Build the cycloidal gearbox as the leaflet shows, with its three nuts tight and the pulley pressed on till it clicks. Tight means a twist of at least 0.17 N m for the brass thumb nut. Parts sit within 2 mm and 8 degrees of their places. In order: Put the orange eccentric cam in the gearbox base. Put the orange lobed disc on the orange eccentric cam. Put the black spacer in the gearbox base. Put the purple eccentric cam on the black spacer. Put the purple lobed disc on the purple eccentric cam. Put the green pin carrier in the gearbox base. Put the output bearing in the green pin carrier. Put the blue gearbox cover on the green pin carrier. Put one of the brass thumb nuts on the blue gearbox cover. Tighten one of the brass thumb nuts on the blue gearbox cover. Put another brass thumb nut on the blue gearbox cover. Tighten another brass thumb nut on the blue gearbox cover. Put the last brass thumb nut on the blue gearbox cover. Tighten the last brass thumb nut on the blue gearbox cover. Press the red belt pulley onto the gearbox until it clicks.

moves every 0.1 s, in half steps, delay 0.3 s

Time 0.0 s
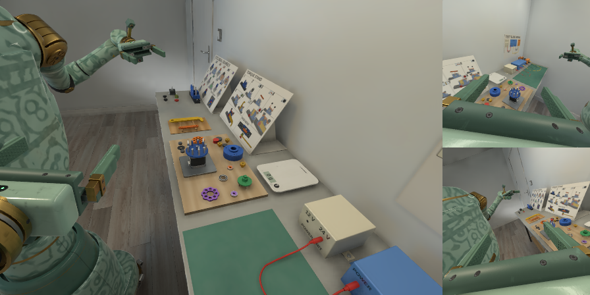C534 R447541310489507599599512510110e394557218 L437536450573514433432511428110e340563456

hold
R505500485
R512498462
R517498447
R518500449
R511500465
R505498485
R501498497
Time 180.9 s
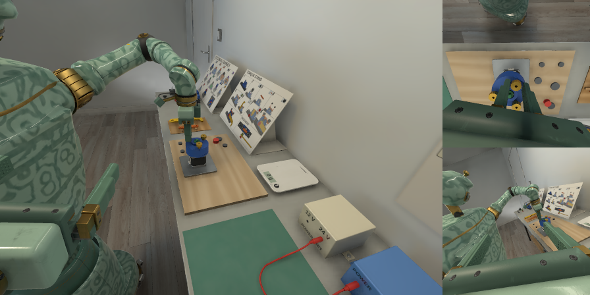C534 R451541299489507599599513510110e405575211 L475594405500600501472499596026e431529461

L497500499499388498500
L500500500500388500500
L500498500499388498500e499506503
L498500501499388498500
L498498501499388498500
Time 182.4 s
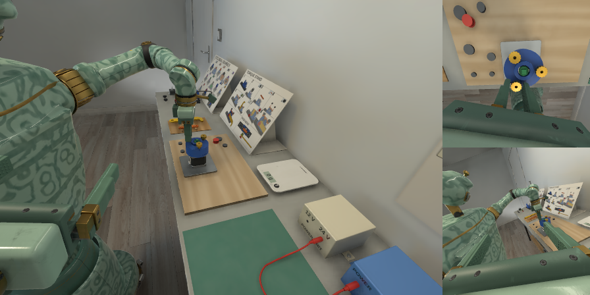C534 R451541299489507599599513510110e405576211 L475594405500600501526501403026e432536462

L500500500499388498500
L498498501500388500500
L498498501500388500500e499504503
L499500498499390498500
L499500498499388498500
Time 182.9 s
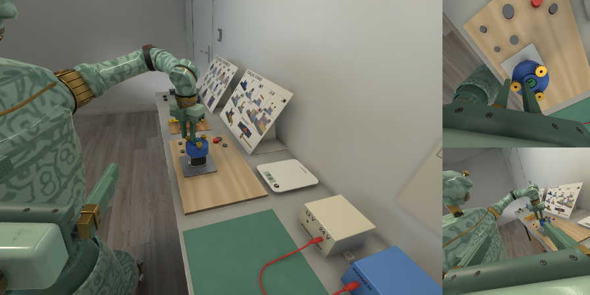C534 R451541299489507599599513510110e405575211 L475594405500600501596500473026e432539463

L498500501500388500500
L498498501500414500500
L500498500500456500500
hold
hold
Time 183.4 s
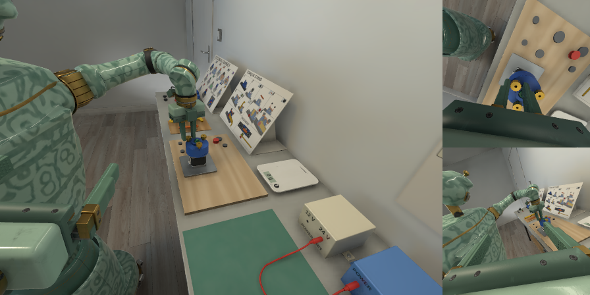C534 R451541299489507599599513510110e405575211 L475594405500600501574499567026e433541463

hold
L497500499499502498484
hold
L500498500500500500500
hold
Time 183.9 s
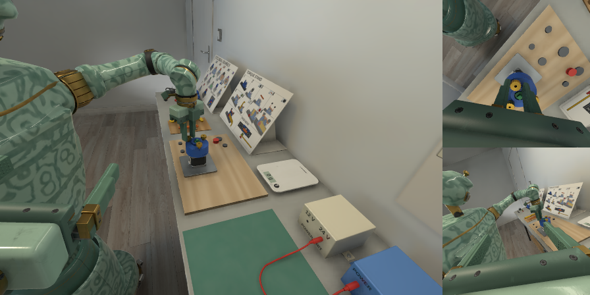C534 R451541299489507599599513510110e405575211 L475594405500600501566499575025e433542463

L500498500500524500500
L500498500500568500500e499486498
L500498500500600500500
L500498500500608500500
L500498500500610500500
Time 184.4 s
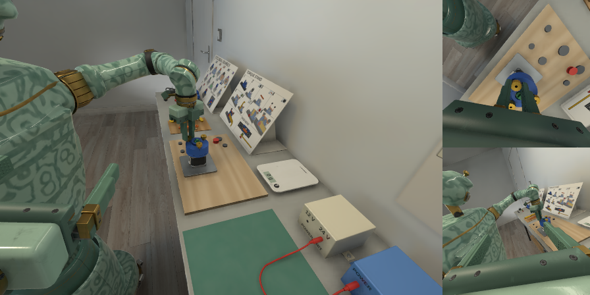C534 R451541299489507599599513510110e405576211 L475594405500600501576500565020e433541463

L500498500501610502500
L500498500503612501500
L500498500500612500500e499486498
L500498500500612500500
L500498500500612500500
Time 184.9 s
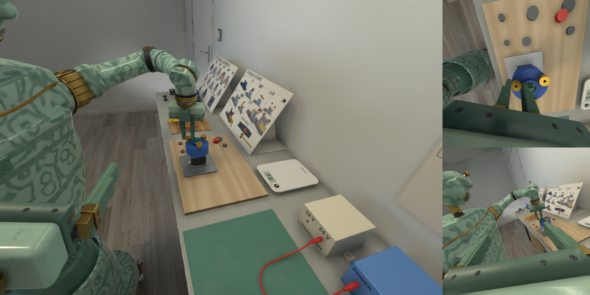C534 R451541299489507599599513510110e405576211 L475594405499600501596501471020e433538463

L500498500500612500500
L500498500500610500500
L500498500500610500500e498486497
L500498500500610500500
L500498500502610499500
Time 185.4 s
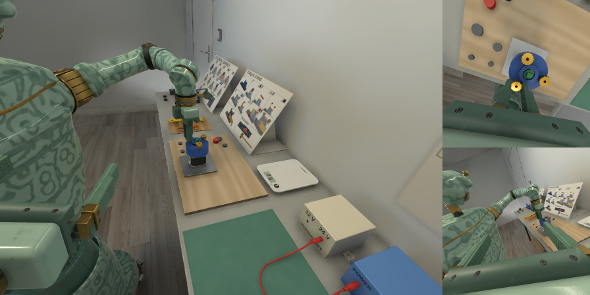C534 R451541299489507599599513510110e405575211 L475594405500600501524501403020e432536463

L500498500503612501500
L500498500501612502500
L500498500500610500500
L500498500500610500500e498488497
L500498500500610500500
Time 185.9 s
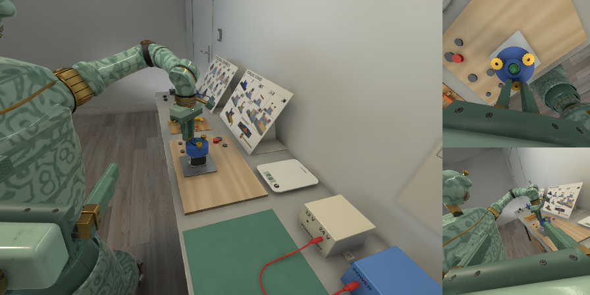C534 R451541299489507599599513510110e405575211 L475594405500600501429501429020e432533462

L500498500501612502500
L500498500501610502500
L500498500501612502500e500486496
L499498498501612502500
L499498498501610502500
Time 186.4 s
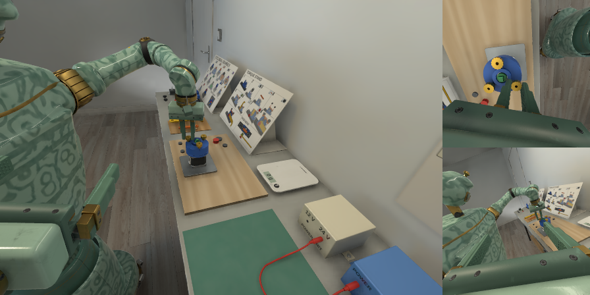C534 R451541299489507599599513510110e406576211 L475594405500600501403500524020e431531461

L499498498501610502500
L499498498501612502500
L500498500501612502500
L500498500501586502500e500488496
L500498500500542500500
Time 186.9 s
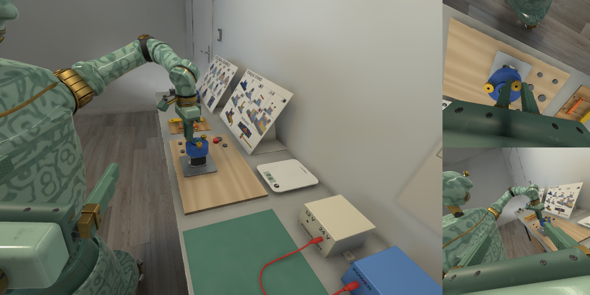C534 R451541299489507599599513510110e406576211 L475594405500600501470499595020e431529461

hold
hold
L500498500500500500500
hold
hold
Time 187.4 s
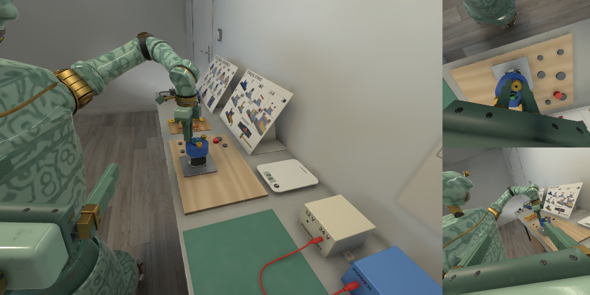C534 R451541299489507599599513510110e406576211 L475594405500600501519499598020e431528460

L500498500500500500510
L500498500500500500505
L497500499
hold
L498500501500496500500
L500498500500462500500
L500498500500420500500
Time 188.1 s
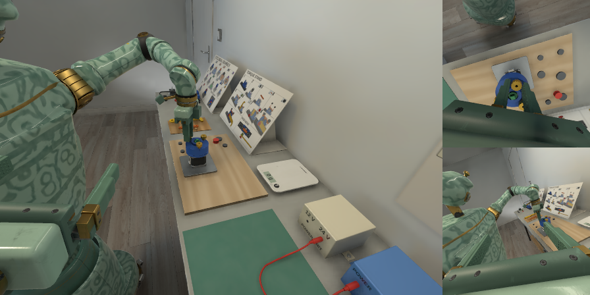C534 R451541299489507599599513510110e406576211 L475594405500600501519499598025e431528460

L498500501499396498500
L498500501499390498500
L497498499499390498500e500502500
L499498498500390500500
L500498500500390500500
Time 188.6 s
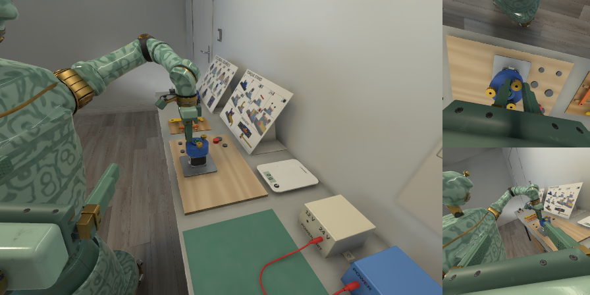C534 R451541299489507599599513510110e406576211 L475594405500600501452499588025e431530461

L500500500499388498500
L498500501499388498500
L498500501500390500500
L498500501500390500500
L500498500501390497500e502502499
